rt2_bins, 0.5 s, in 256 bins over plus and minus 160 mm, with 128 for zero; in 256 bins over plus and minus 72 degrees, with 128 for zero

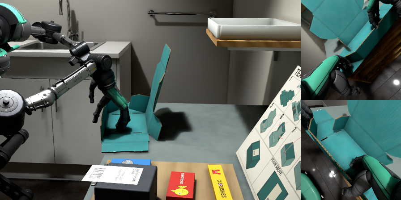R 492 -70 830, -36 1 -93, 88 34 -34, 68, tips 15 3 124, 21 87 126, 4 85 125, -12 86 121, -27 93 108. L 446 178 836, -4 2 -100, -97 25 5, 70, tips 15 -4 125, 21 -89 125, 4 -89 125, -13 -90 121, -27 -91 109. Base. Camera 621 -1309 1245, 1 97 -26, 100 -1 1

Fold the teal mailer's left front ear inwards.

0 128 128 128 128 128 128 46 128 128 128 128 131 128 127 133 128 127 132 128 127 127 128 142 122 131 128 129 124 69 128 128 128 129 127 128 128 128 128 128 128 128 128 128 128 128 128 128
